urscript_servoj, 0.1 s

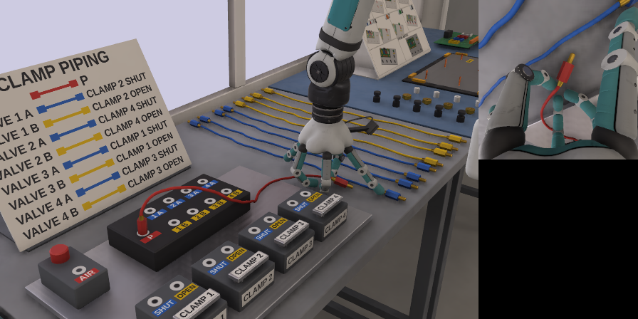R joints 2 46 118 0 16 -92, 494 -17 6, 0 0 -100, 0 100 0, 19, tips 0 -18 133, 109 -36 132, 11 14 133, -11 14 132, -113 -36 129. Torso joints 802. Base. Camera -2 843 558, 57 -69 -45, -77 -64 -1
servoj([0.0400, 0.8032, 2.0533, -0.0037, 0.2808, -1.6070])
rq_move(224)
set_thumb([0.000, -0.018, 0.133])
set_index([0.109, -0.036, 0.132])
set_middle([0.011, 0.014, 0.133])
set_ring([-0.011, 0.014, 0.132])
set_little([-0.113, -0.036, 0.129])
set_torso([0.802])
set_base([0.000, 0.000, 0.0000])

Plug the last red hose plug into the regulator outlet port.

servoj([0.0524, 0.7830, 2.0642, 0.0148, 0.2974, -1.7766])
set_index([0.114, -0.037, 0.128])
set_middle([0.011, 0.015, 0.133])
set_ring([-0.011, 0.015, 0.132])
set_base([0.000, 0.000, 0.0004])
